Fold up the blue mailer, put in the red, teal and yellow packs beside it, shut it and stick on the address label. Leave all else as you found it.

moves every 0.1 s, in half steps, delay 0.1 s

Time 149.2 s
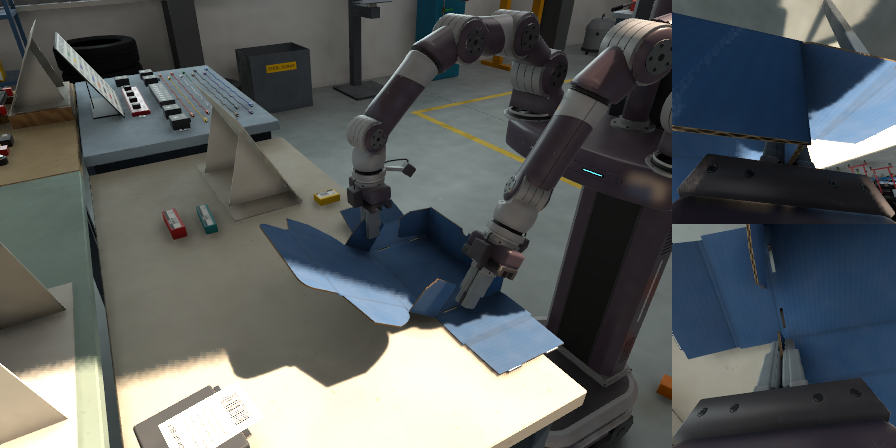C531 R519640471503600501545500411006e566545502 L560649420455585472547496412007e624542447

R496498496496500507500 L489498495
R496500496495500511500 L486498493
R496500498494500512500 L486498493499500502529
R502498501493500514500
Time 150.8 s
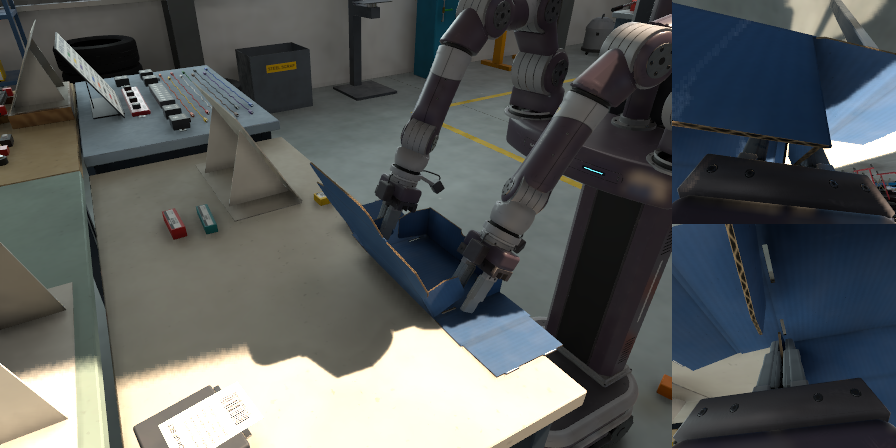C531 R525643473465592482544499410007e579534508 L557649421453585476545500411036e623544446

R516528508
hold
hold
R505514503
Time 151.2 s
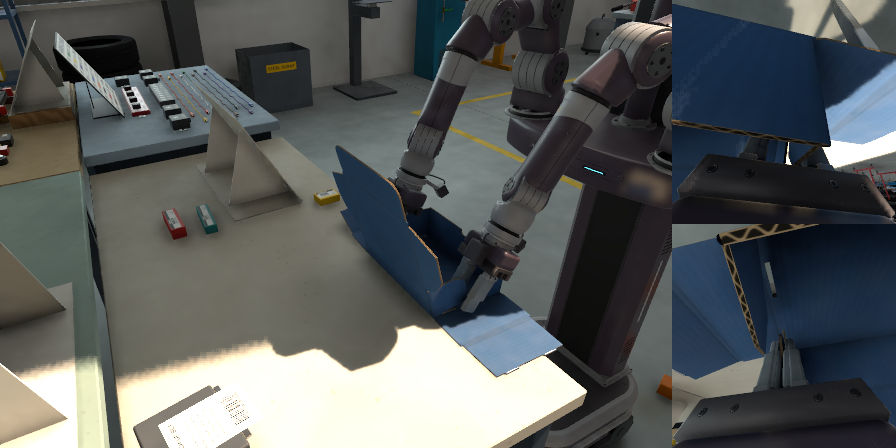C531 R527645474463591482544500410007e582537509 L557649421453585476545500411036e623544446

hold
R505514503502498496500
hold
hold
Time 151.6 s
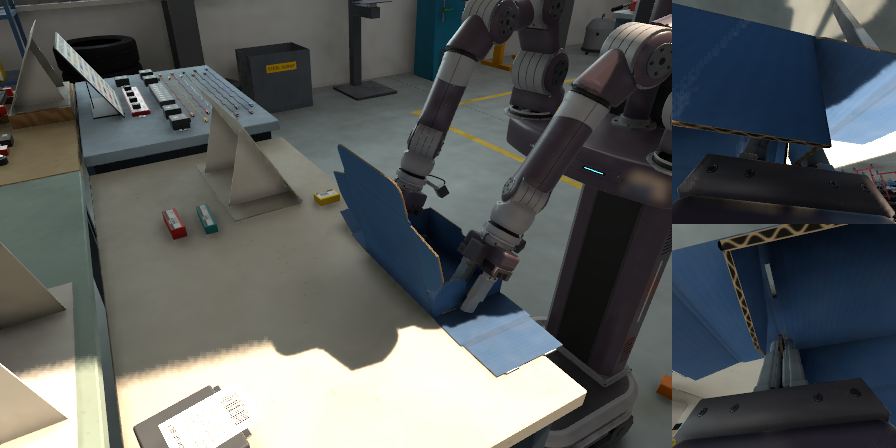C531 R527646475463591481544500410006e582538509 L557649421453585476545500410036e623544446

R504512502 L500500500500500500464
L501500503
hold
hold
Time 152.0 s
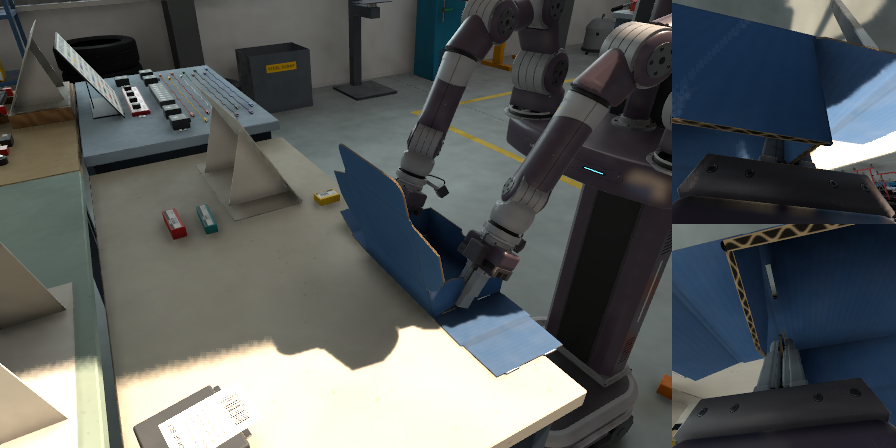C531 R527646475463591481545499410006e581537509 L557649421453585476545500410007e623543446

hold
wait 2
R504510502504500497518
R504506502
R498494499502500496500
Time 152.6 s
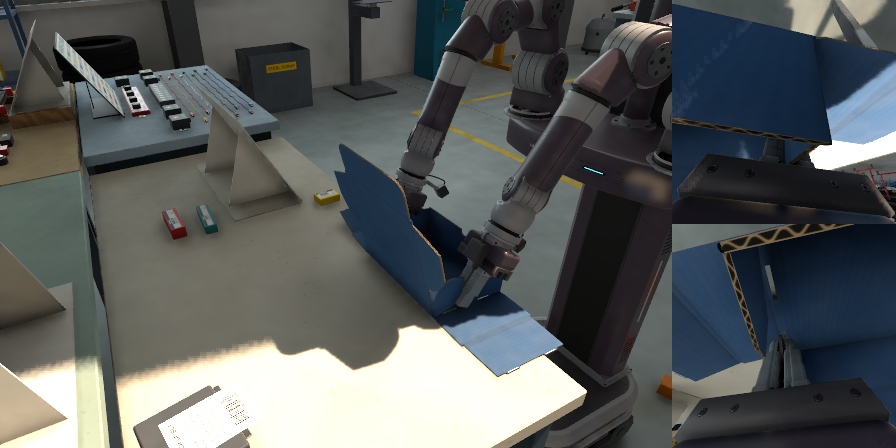C531 R528647475464592482544500410023e581538509 L557649421453585476545500410006e624543446

R496482500505500489500
R494478499509502482500
R493480496512502477500
R496484496514500473500
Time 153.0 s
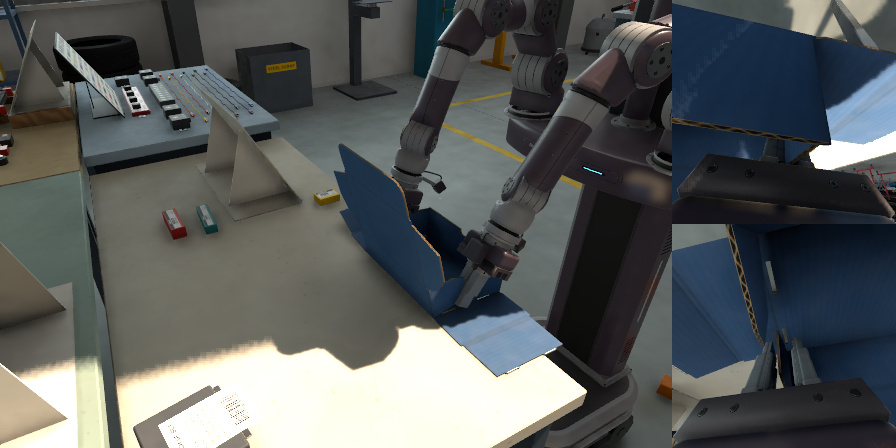C531 R526644474471595486544500410024e576533506 L557649421453585476545500410006e624543446

R498488495509500478500
R499492497504500488500
R500496500502500496500
hold
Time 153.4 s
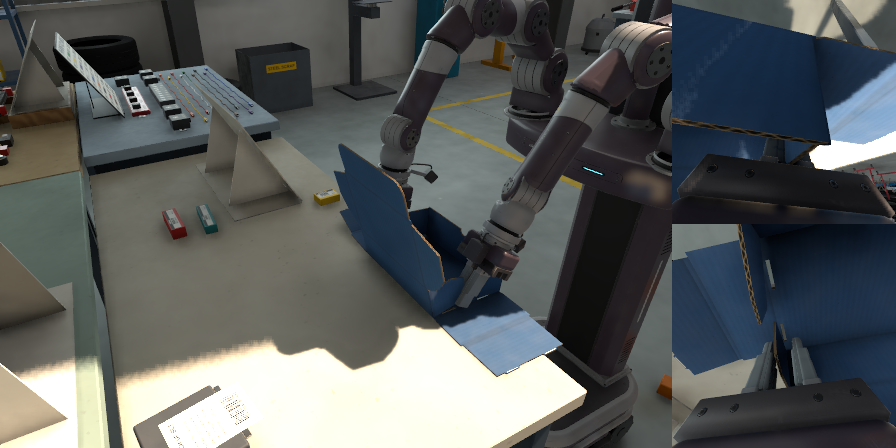C531 R525642474486599493544500410024e572533504 L557649421453585476545500410006e624543446

R502498501500500500476
hold
hold
hold
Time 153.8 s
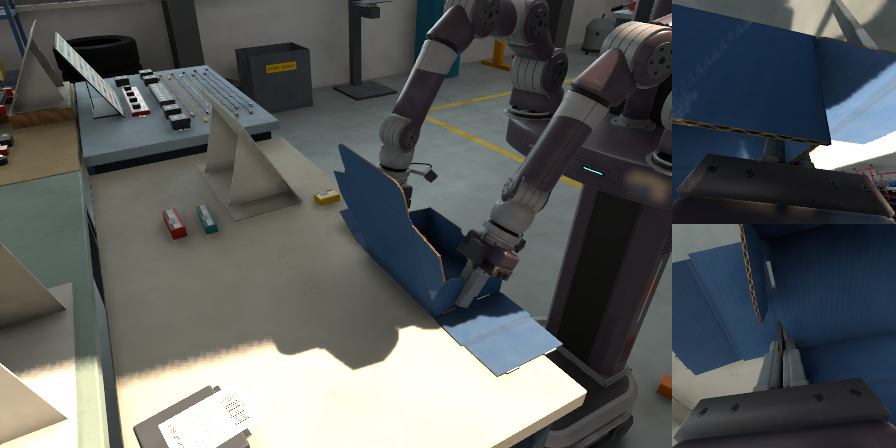C531 R526642474486599493544500410007e572533504 L557649421453585476545500410006e624543446

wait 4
R497498496 L496500498
R487498491499498502500 L489500495500498500500
R483500489499496502500 L486500493500498500522
hold
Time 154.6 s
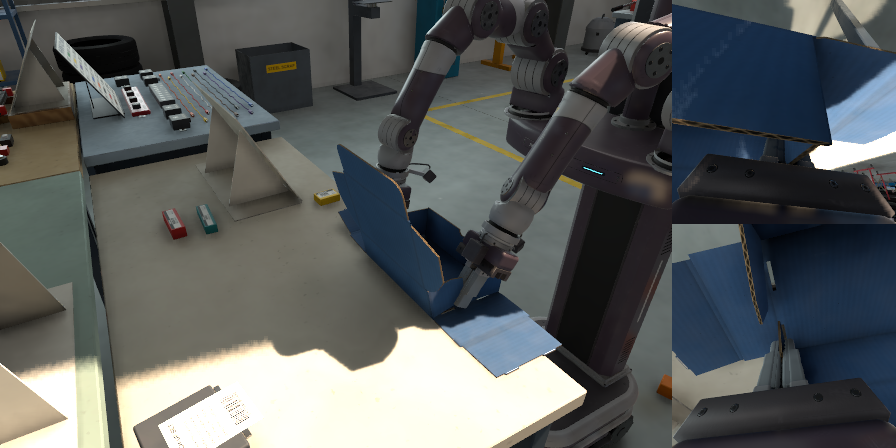C531 R524642473486599493544500410006e571534504 L556649421453585476545500411006e623543446

hold
L502498501499500502500
L504498502
L512498504500502500500
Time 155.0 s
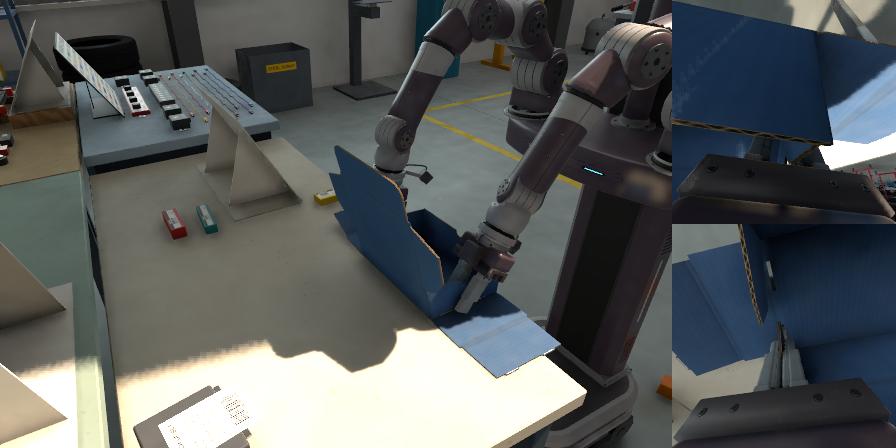C531 R523642472486599493545500411006e571534503 L555649420453585476545500411028e622544445

R502500501498500504500 L513500505
R505502503494500512500
R506504505491502518500
R508508506491502522500
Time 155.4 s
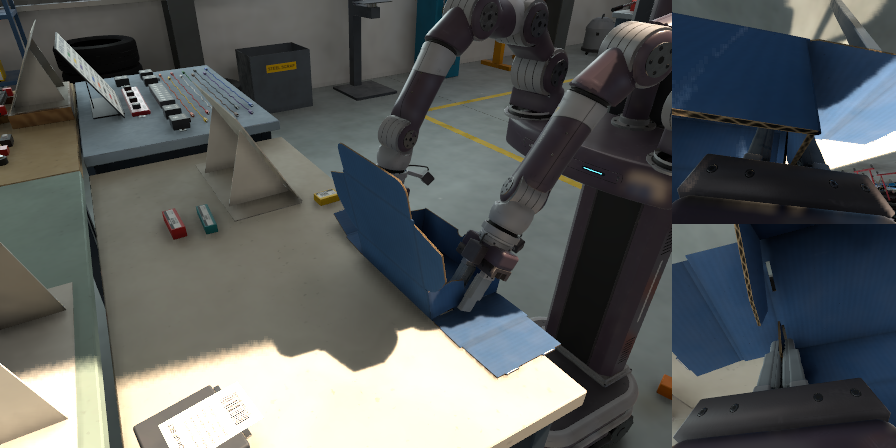C531 R523642472481598491545500411006e572533504 L556648421453585477545500411028e623543445

R508508506491500522500
R510506503490498520500
R510506503491500513500
hold
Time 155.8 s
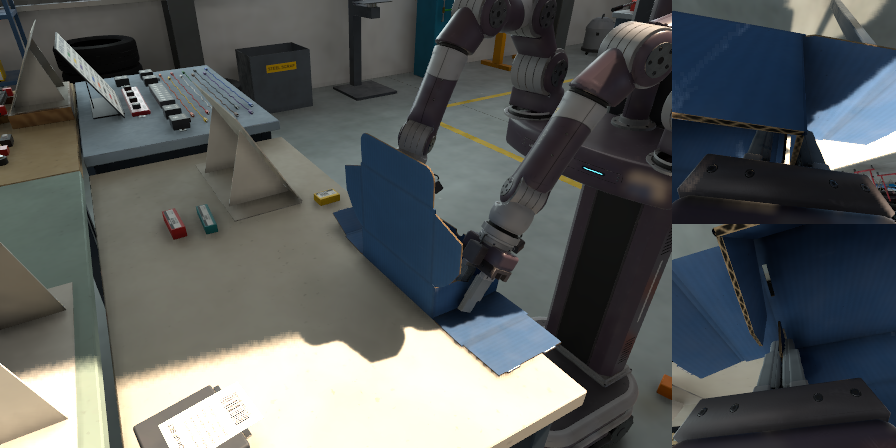C531 R524644473466593484545501411006e577534506 L556649421453585477545500410028e623543445

R504500502499500502500 L502498501
hold
hold
hold
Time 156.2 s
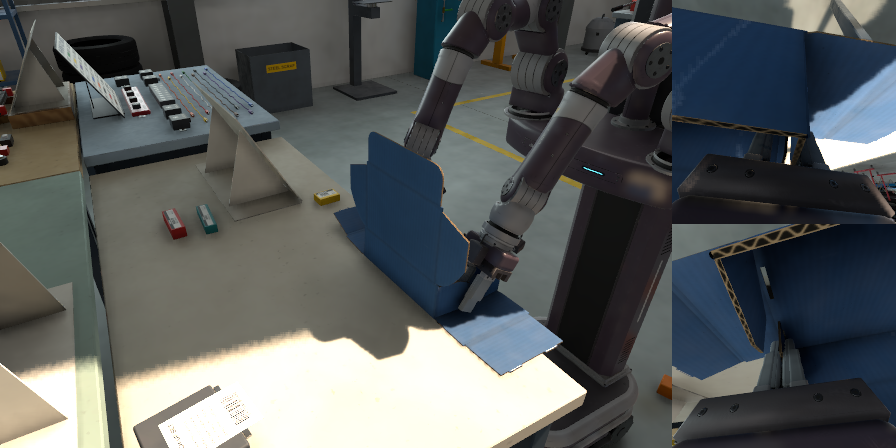C531 R525644473464591482544500410006e579535508 L556649421453585477545500410028e623543446

R500498500502500496500 L510498507499496502500
R498496499503500495500 L516498513499492502472
R500498500502500496500 L512500511
L504502506
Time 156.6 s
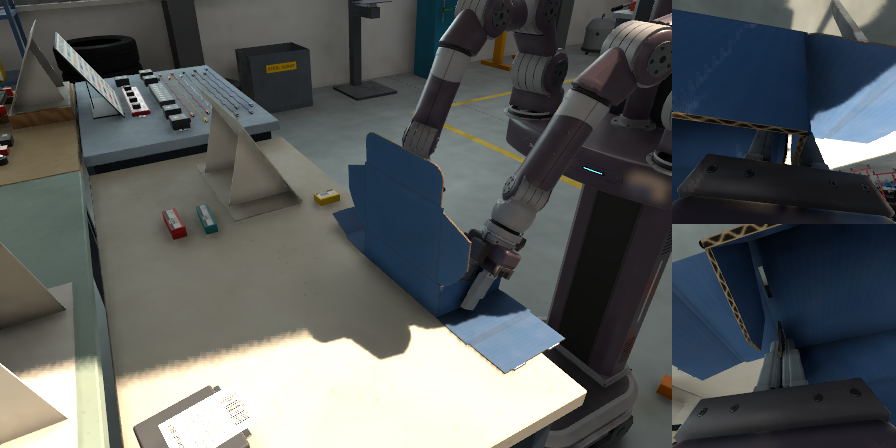C531 R525644473466592483545500410006e577534506 L558648422453585475547500412014e624543447

hold
L503502504502500501500
hold
hold
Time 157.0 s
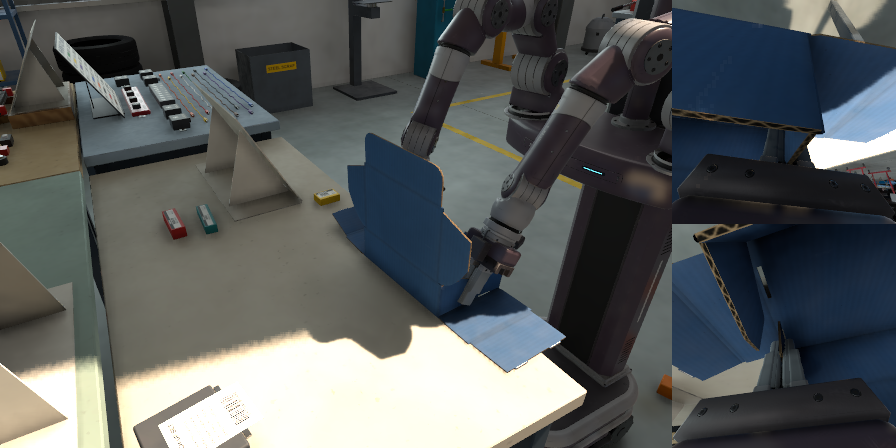C531 R525644473466593483545500411006e577533506 L558648422454585474549499413007e624542447

hold
L501502503
R499500502500502500500 L497502501502504501500
R499500502500504500500 L494502499502506501500
R499498502499506502500 L490502497501508503500
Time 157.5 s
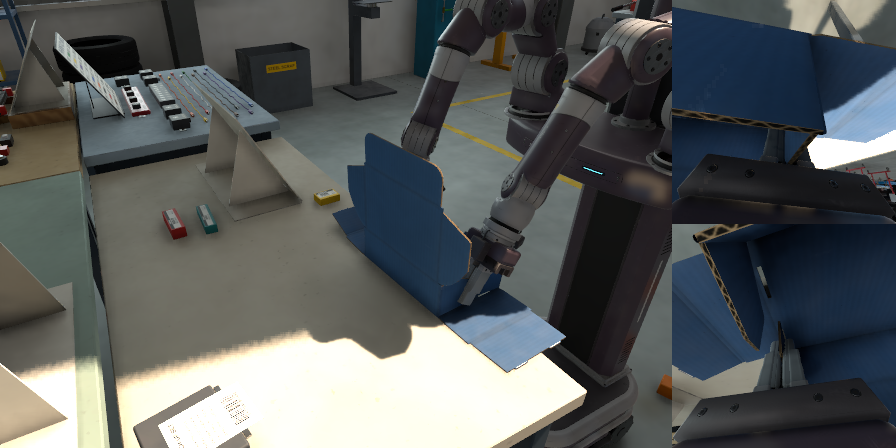C531 R525644473467593483544500410006e576533506 L558648423454585474548499413007e623542447

R499498502499506502500 L490502497501508503500
hold
L495502497
hold
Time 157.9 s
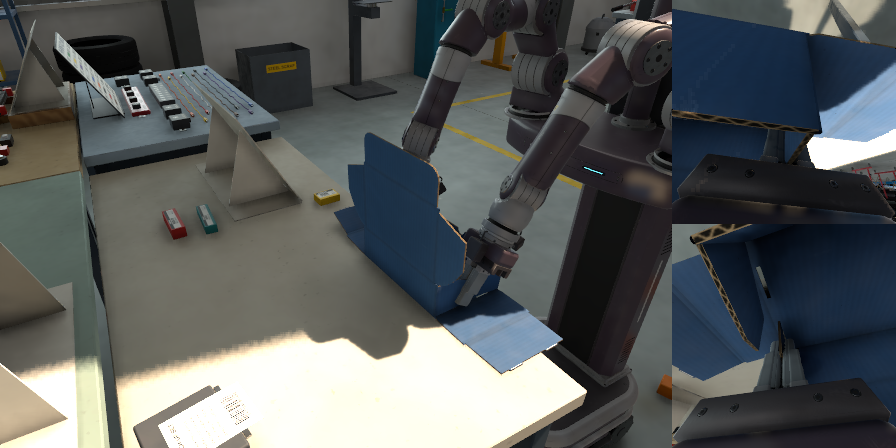C531 R525644474466593485541500409006e577534506 L557648422454585475545499411007e623543447

hold
L502498501500500500500
hold
hold
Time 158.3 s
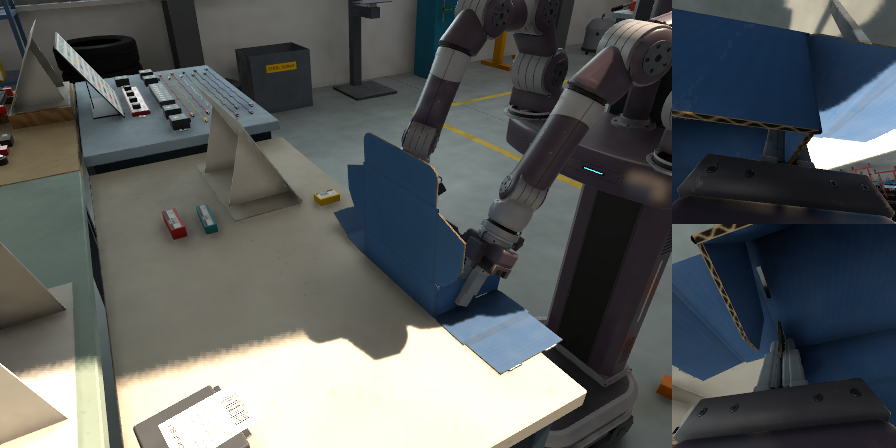C531 R525644474466593485541500409006e577534506 L557648422454585475546498411007e622542447

hold
L500498500502502501527
hold
hold
